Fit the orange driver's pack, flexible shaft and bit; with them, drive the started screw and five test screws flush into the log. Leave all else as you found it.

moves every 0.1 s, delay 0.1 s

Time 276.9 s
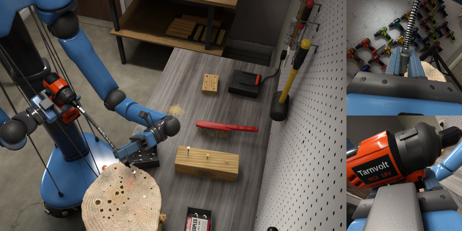C553 R412696427565501576566549443066e333755418 L452720374424481438444568547021e436751459

R519494484499500499500 L506493494513501515500
R518494484499500500500 L506494494513501515500
R518494484499501500500 L506495494512501515500
R518494485500501500500 L506496494512501514500
R518494485500500500500 L507497493512501514500
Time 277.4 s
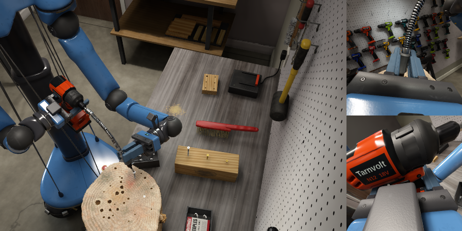C553 R421693420565500576569541441066e340749412 L456716370430476433430540559021e438750458

R518494484499500500500 L508498493512501515500
R519494484499500500500 L508499493513500515500
R518493485499500500500 L508500493512500514500
R515494488499500500500 L506502495509501510500
R511495491499501500500 L502503498506501506500
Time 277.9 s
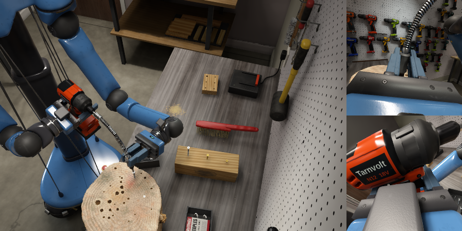C553 R431690412565500576571537440066e346742406 L461714366436474428424507565021e439749457

R506496495 L500504499
hold
hold
L499504501
R500498500499500500500
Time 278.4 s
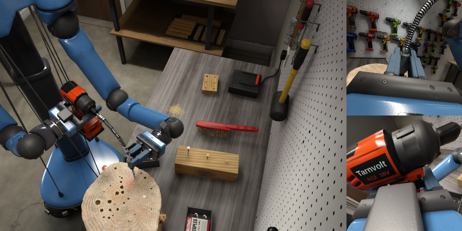C553 R433689410565500576571536439066e348739405 L462714365437473427424500565021e439748457

hold
hold
hold
R501500499 L500506501
R501502499502499501500 L500507501
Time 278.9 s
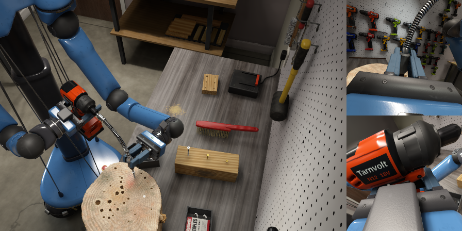C553 R433689410565500576571535439066e348739405 L462714365437473427424500565021e439748457

R501502499 L500508500
R501502498501500502492 L499509500
R502502498
R502503498501500502492 L500509500502500500500
L500509500
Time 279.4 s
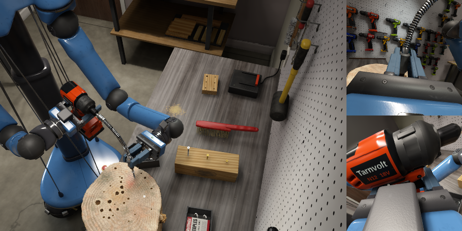C553 R433689410565499576571535439066e348740405 L462715365437473427424501565021e439748457

R502502498 L500509500
L500509500
R501502498
L500508500
R501502498501500502510 L500508500
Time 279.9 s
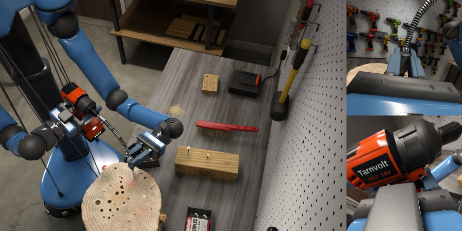C553 R433690410565499576571535439063e347740406 L462716365438473427424500565020e439749457

R501501499501500502504
R502501499
hold
hold
hold
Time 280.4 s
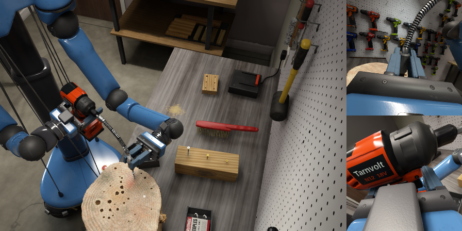C553 R433691410565499576571535439069e347740406 L462716365438473427424500565020e439749457

R501500499
hold
hold
R501501499500500501490 L500507501
hold
R501502499 L500509500
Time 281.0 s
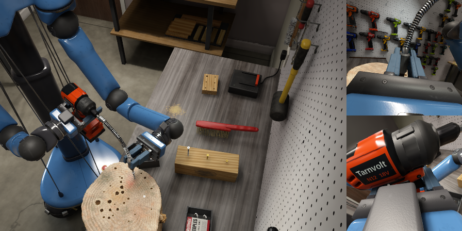C553 R433691410565499576571535439067e347740406 L462716365438473427424500565020e439749457

L500510500
R502502498 L500511500
R502502498 L500511500
R501503498501500502494 L500511500
R501503498 L500511500
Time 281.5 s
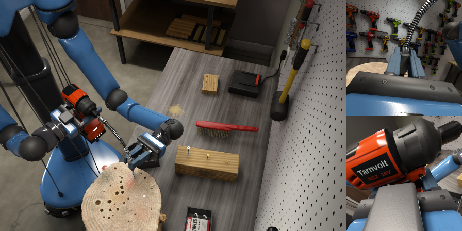C553 R433692410565499576571535439061e347741406 L462717365438472427424500565020e438749457

L500510500
R502502498 L500510500
R502502499 L500510501
R501502499 L500509501
R501502499 L500509501
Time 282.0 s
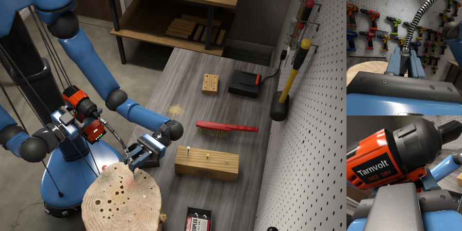C553 R433694410565499576571535439061e346741407 L462719365438473427424500565020e438749457

R501502499 L500509501
R501502499 L500509501
R501502499 L500508501
R501502499 L500508501
R501502499 L500508501
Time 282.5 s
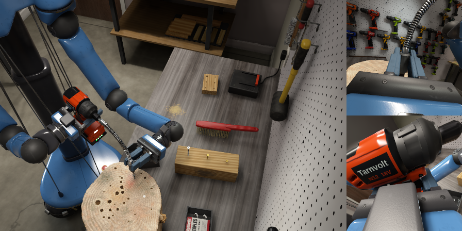C553 R433695410565499576571535439061e346742407 L462720365438473427424500565020e438749458

R501502500 L500508501
R500502500 L500508501
L500508501
R501501499 L500508501
R501502499 L500507501
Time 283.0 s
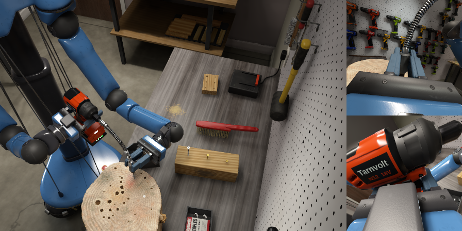C553 R433696410565499576571536439061e345743407 L462722365438473427424500565020e438750458

L500507501
R501501500 L500507501
R501501500 L500507502
R500502500 L500507502
L500508501
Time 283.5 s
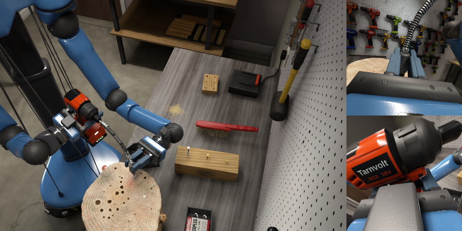C553 R433697410565499576571536439061e345743408 L462723365438473427424500565020e438750458

R501501499 L500508501
R501501499 L500508501
R501502499 L500508501
R501502500 L500508501
R501502500 L500508502
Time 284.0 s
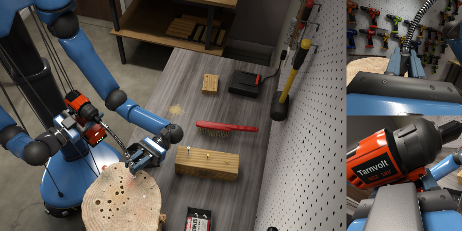C553 R433699410565499576571536439061e345744408 L462724365438473427424500565020e438750458

L500508502
R500501499 L500508501
R500502500 L500508501
R501502500 L500508501
R501501499 L500509501
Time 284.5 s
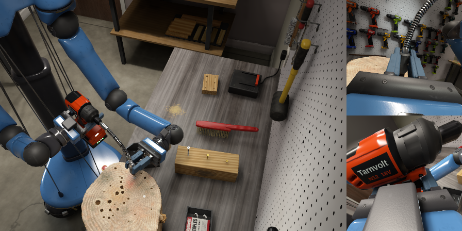C553 R433700410565499576571536439061e344744408 L462726365438473427424500565020e438750458

R501501499
R501502499 L500509501
L500509501
R501501500 L500509502
R501502500
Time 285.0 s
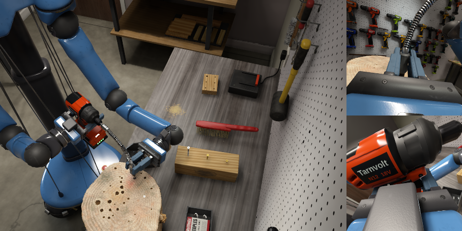C553 R433701410565499576571536439061e344744409 L462727365438472427424500565020e437750458

R501502499 L500508501
R501501499
R501501499500499501510
R501502499500499501506
R501501500501500502500
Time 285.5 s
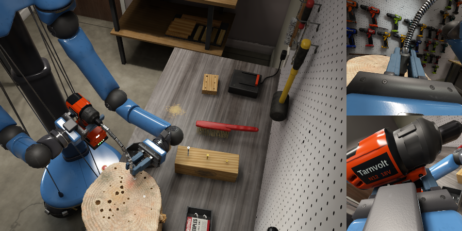C553 R433702410565499576572535439061e343745409 L462728365438473427424500565020e437750458

R501501500
hold
hold
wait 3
R500499499500500501491
L500505502
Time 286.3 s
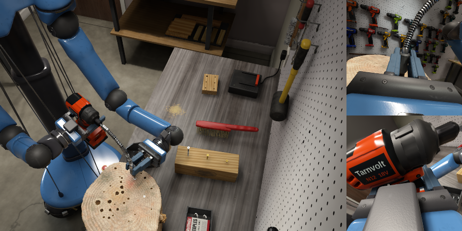C553 R433703410565499576571535439068e343745409 L462728365438473427424500565020e437750458

hold
hold
hold
hold
R501499500501500502495
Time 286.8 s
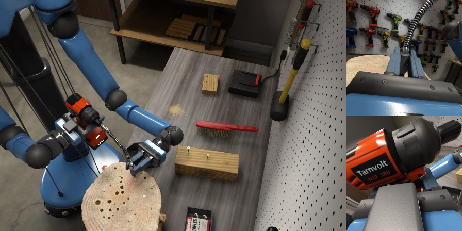C553 R433703410565499576571535439063e343745409 L462728365438473427424500565020e437750458

hold
R501500500
hold
hold
L500505502
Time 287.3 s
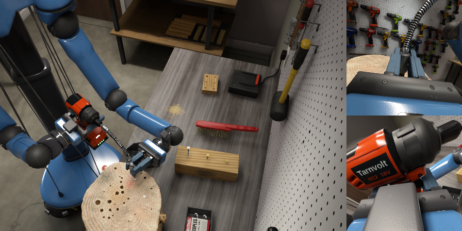C553 R433703410565499576571535439063e343745409 L462728365438473427424500565020e437750458

L500506502
hold
R501500499500499501510
R501500499500499501504
hold
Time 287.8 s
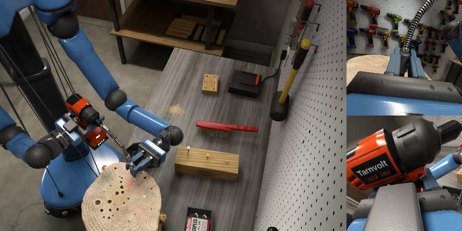C553 R433703410565499576572535439063e343745409 L462728365438473427424500565020e437750458

hold
hold
hold
hold
hold
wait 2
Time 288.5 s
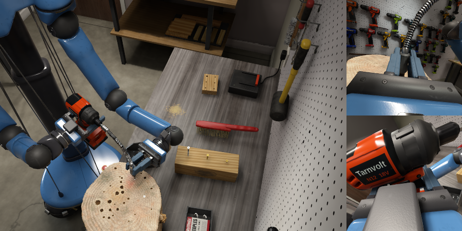C553 R433703410565499576572535440067e343745409 L462728365438473427424500565020e437750458

R501496500501500502497 L500499501
R500491500 L499493502501501499500
R497486502 L495483505498501496500
R492484507 L490475508494500493500
R483486514502500503497 L485476512490500490500
R477489519503500505500 L481481514488501487500
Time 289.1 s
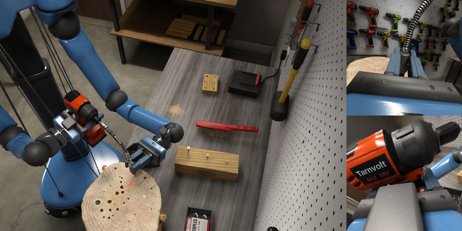C553 R433699410565499576571535439067e344745409 L462724366437475427424505564020e437751459

R475491520504499506500 L481485515487501486500
R475492520504499506500 L482487515487501486500
R476493519505500506500 L483488514487501486500
R477493519505500506500 L483489514487501485500
R476493520504499506500 L483490514487502485500
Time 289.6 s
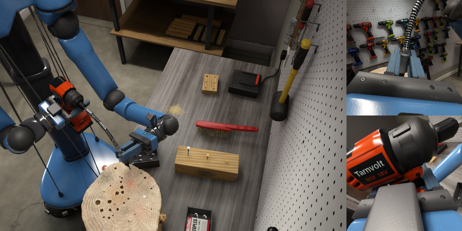C553 R420694421565500576569542441067e338750413 L454717372431476432429537560020e434753461

R475493520504499506500 L483490514487502486500
R475492520504500505500 L483491514487501486500
R476492520504500505500 L484492513487501486517
R480493517503499504500 L487494511489501488500
R485494513502499503500 L490495509492501491500
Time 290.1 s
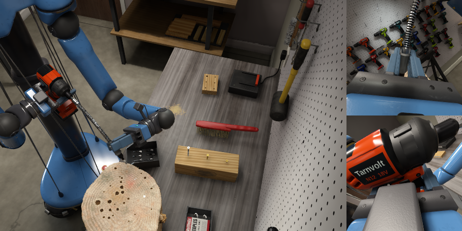C553 R407690432566500575565551443066e333755418 L446713379425481437443566549020e433754462

R491496507 L494497505495501495500
L498499503
R499498501500500501500 L506501507
R500498500 L514503513500500499540
R504499491498501499500 L520504521500500499540
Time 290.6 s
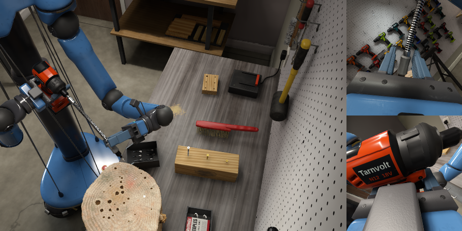C553 R403689435565500576563554445065e331756419 L445713382422482439449574544037e433754463

R509501480497503498500 L523505529500500500540
R514501470496504498500 L521505538500500500528
R517503462495505498500 L517504543
R518504459495506497500 L513503539
R517507463495506497500 L509502530
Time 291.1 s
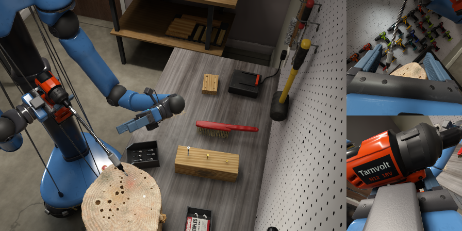C553 R409691422569501572562550439065e333753414 L456715399423483439449574544094e436755470

R510502478 L504501517
hold
L498499502
R498497503
hold
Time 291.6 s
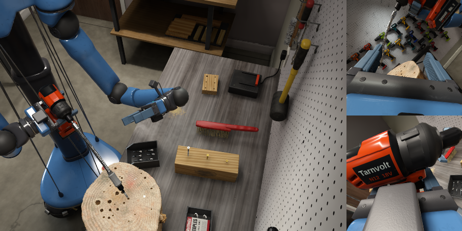C553 R414693411573502568560546435065e334751410 L459716406422483439449574544094e437755473

L499499501
hold
R499497501498500500500
hold
hold
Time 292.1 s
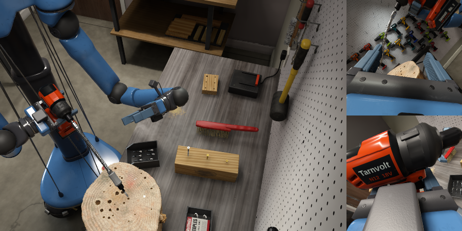C553 R414693411573502568560546434065e334751410 L459716407422483439449574544094e437755473

hold
R507500484497503499500
R515504466496505498500
R518505458495506497500
R519505457495506497500
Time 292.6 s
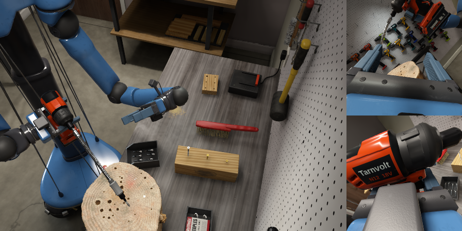C553 R418695402576503565558542430065e334749407 L459716407422483439449574544094e437755473

R519504458495506497500
R518504460494506497500
R517504461494506497500
R517503460495506497500
R517503460495506497500
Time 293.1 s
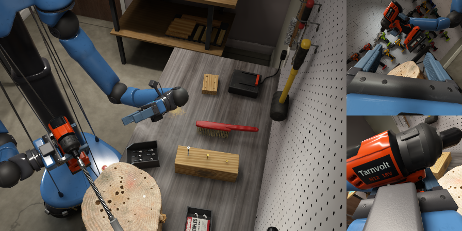C553 R428699378583503556552533421066e337742399 L459716407422483439449574544094e437755473

R518504459495507497500
R518504459495507498500
R517503460494506498500
R517502460494506497500
R517502460495506497500
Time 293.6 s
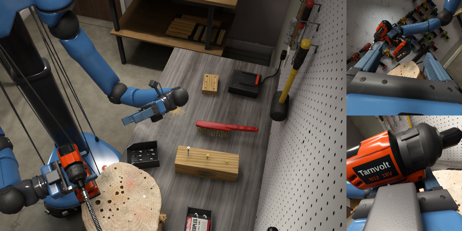C553 R439703355588502547545524414066e341731389 L459716406422483439449574544094e437755473

R516504463495506498500
R514506467495506498500
R509511478496504499500
R504514488497502499500
R501514496
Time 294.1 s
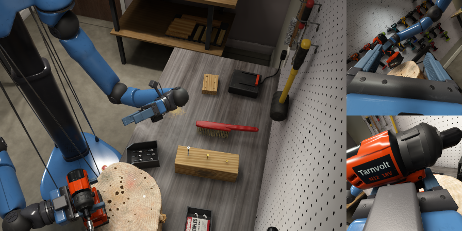C553 R446710338592501539538517409065e345716381 L459716406422483439449574544094e437755473

R500512500
R499508502
R499504502
R499503502
R499502502
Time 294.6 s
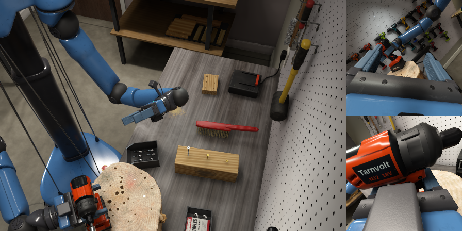C553 R447717337592500538538517409065e346715380 L459716406422483439449574544094e437755473

R498504502
R499505501
hold
hold
hold
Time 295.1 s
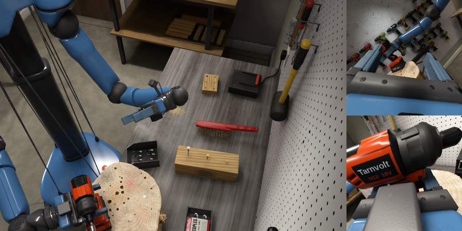C553 R446717337592501538538515409065e346714380 L459716407422483439449574544094e437755473

hold
hold
R499503501501500500500 L500499499
hold
L500500500
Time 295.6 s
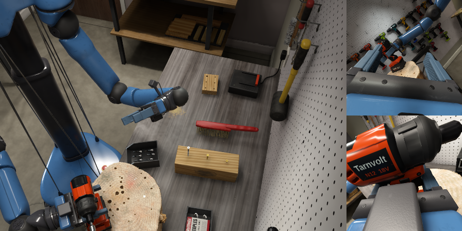C553 R446719337592501538538516409064e346714380 L459716407422483439449574544094e437755473

hold
R500499500
hold
L499498501
hold
L500499500
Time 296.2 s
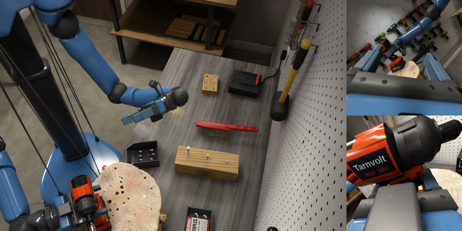C553 R446719337592501538538516409064e346714380 L459716407422483439450574544094e437755473

hold
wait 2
R500498500
hold
hold
L500500500
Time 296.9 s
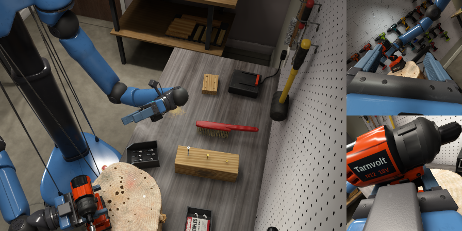C553 R446718337592501538538516409064e346714380 L459716407422483439449574544094e437755473

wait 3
R500500500
hold
hold
R500500500500500500530
hold
hold
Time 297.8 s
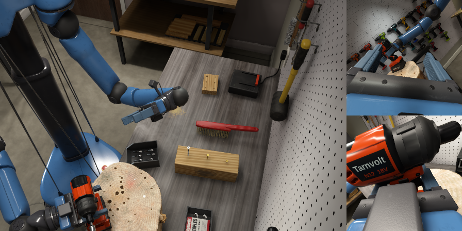C553 R446719337592501538538516409064e346714380 L459716407422483439449574544094e437755473

hold
hold
hold
hold
hold
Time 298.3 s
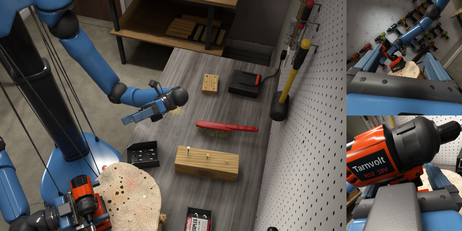C553 R446719337592501538538516409094e346713380 L459716407422483439449574544094e437755473

R499499500
R494499498
R487500495
R481500492
R477499490
R474499489
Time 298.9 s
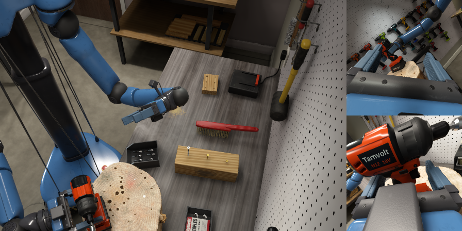C553 R440719334592501538538516409094e343716379 L459716407422483439449574544094e437755473

R472500489
R465499489
R457499490
R452499496
R450499505
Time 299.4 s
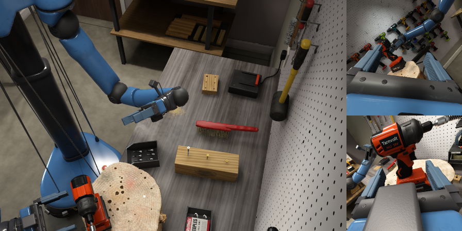C553 R421718329593501538537516409094e333723378 L459716407422483439449574544094e437755473

R450499510
R453499511
R460499510
R470499508
R484500504
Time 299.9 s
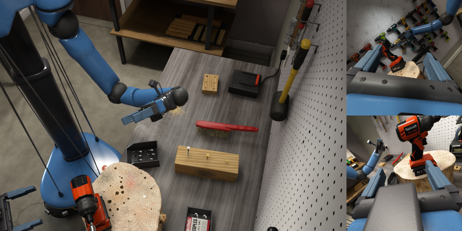C553 R396718333593501538537516409094e319738384 L459716407422483439450574544094e437755473

R495500501
hold
hold
hold
hold
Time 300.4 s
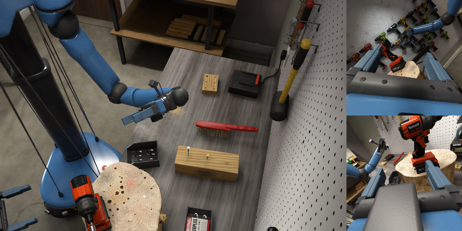C553 R394718334592501538538516409094e317740385 L459716406422483439449574544094e437755473

hold
hold
hold
hold
hold
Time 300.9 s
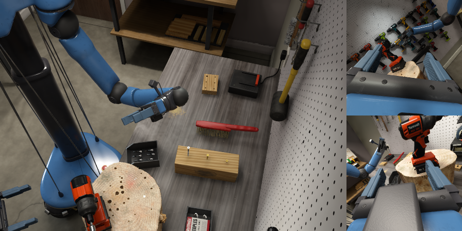C553 R394718334592501538538516409094e317740385 L459716407422483439449574544094e437755473

hold
hold
hold
hold
hold
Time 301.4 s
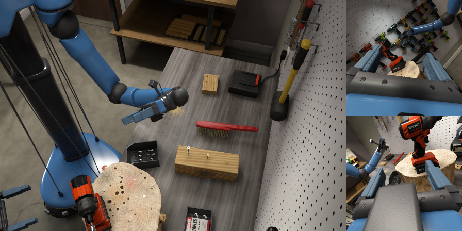C553 R394718334592501538538516409094e317740385 L459716407422483439449574544094e437755473

done
